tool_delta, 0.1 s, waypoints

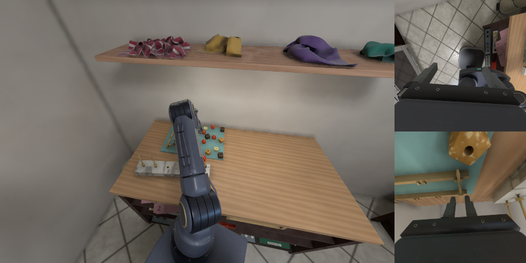R -161 708 634, -70 71 11, -16 0 -99, 22. L -466 291 -130, 0 100 0, 44 0 90, 110. Base. Head -64 43. Camera 1576, 0 69 73, 100 0 0

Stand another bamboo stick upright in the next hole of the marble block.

R512501512500500499500 L500500500500500500500 B500500500 E502500
